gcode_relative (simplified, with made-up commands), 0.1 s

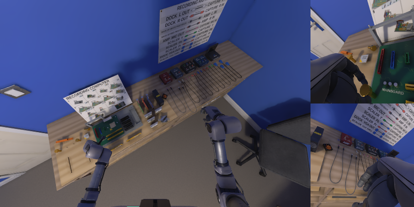R 433 -331 247, 0 0 -100, 100 2 0, 32, tips 15 23 124, 23 70 125, 5 70 126, -13 70 122, -33 70 109. L 258 447 74, -1 0 -100, -31 -95 0, 9, tips 15 -30 124, 22 -63 126, 5 -43 72, -11 -40 64, -27 -38 58. Base. Head 0 66. Camera 220 0 926, 41 0 -91, 0 -100 0

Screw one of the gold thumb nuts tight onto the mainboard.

T1 G91 G1 X0.0 Y0.0 Z0.0 A0.0 B0.0 C0.0 S31.9
T2 G91 G1 X0.3 Y0.6 Z-0.2 A-0.2 B-0.1 C-11.6 S0.0
T2 M100 (middle) 0.0 -0.1 -1.5
T2 M100 (ring) 0.0 0.0 -1.8
T2 M100 (little) 0.0 0.0 -1.4
